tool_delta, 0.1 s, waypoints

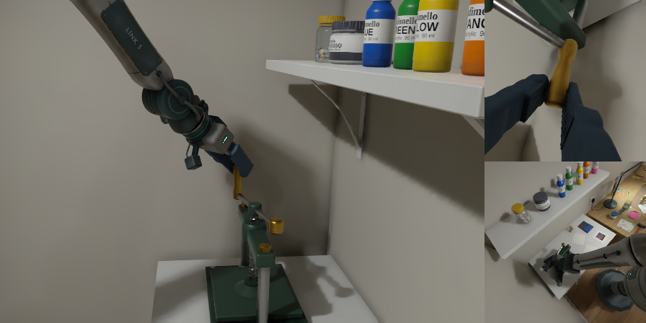R -6 254 995, 53 67 52, -70 1 71, 22. Camera 1328, 1 23 97, 100 -2 0

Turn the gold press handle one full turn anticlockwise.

R522510478501500501479
